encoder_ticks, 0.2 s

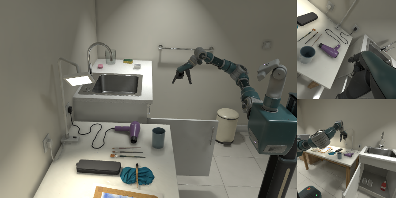R joints 16 105 11 99 -78 78 -168, 447 -440 395, 0 1 -100, 100 0 0, 72, tips 15 -12 123, 15 106 124, 6 44 74, -10 40 66, -22 39 60. Torso joints 616. Camera 688 1160 1016, -1 -90 -43, -100 0 4
2230,3238,2170,3171,1162,2931,132,72,15,-12,123,15,106,124,6,44,74,-10,40,66,-22,39,60,616

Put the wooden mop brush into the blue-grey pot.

2256,3212,2139,3173,1144,2928,155,71,15,-12,123,16,106,124,6,44,74,-10,40,66,-21,39,60,617
